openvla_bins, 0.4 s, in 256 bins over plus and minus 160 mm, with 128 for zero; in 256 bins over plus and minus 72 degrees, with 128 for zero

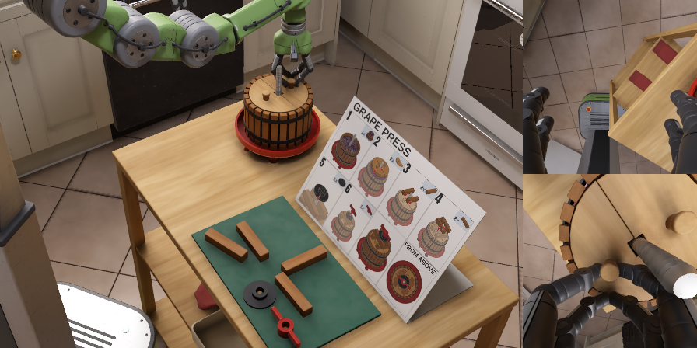R 75 -245 1891, -1 70 71, -100 2 -3, 10, tips 18 -13 146, 18 13 146, -18 4 146, -18 -6 146. L -275 -447 1923, -1 71 71, 92 28 -26, 126, tips 18 74 147, 18 -74 147, -18 -74 147, -18 74 147. Base. Camera 1328, 1 -71 -71

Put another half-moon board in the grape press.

128 128 128 128 128 128 33 128 114 133 128 148 136 128 149 138 128 108 138 128 128 128 128 128 128 255 128 128 128 128 128 128 128 128 128 128 128 128 128 128 128
